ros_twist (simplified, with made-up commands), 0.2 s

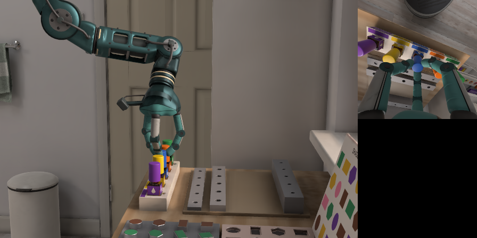R 404 -200 97, 1 0 -100, 69 73 1, 19, tips 0 -17 152, 16 9 152, -15 9 152. Base. Camera -171 -1321 422, 48 86 -19, 87 -49 0

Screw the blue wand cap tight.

twist: {linear: {x: 0.002, y: -0.001, z: -0.001}, angular: {x: 0.01, y: 0.02, z: -1.95}}
gripper: {position: 0.004}
thumb: {thumb_x: 0.000, thumb_y: 0.000, thumb_z: 0.000}
index: {index_x: 0.000, index_y: 0.000, index_z: 0.000}
middle: {middle_x: 0.000, middle_y: 0.000, middle_z: 0.000}
cmd_vel: {linear: {x: 0.000, y: 0.000}, angular: {z: 0.00}}
